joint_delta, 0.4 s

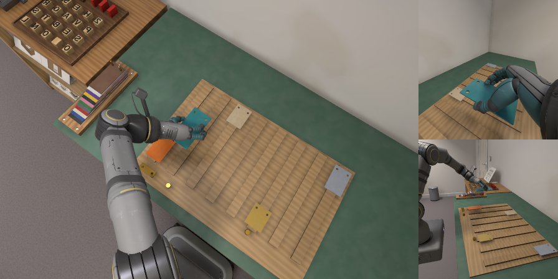R joints -35 24 22 93 115 -88 -11, 467 238 1043, 68 0 -74, 12 -99 11, 49, tips 13 9 105, 18 65 105, 3 74 105. Torso joints 512. Base. Camera 246 54 1702, 30 17 -94, 58 -82 4

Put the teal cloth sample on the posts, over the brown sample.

R427716495256462444489485t500507500i500500500m500493499
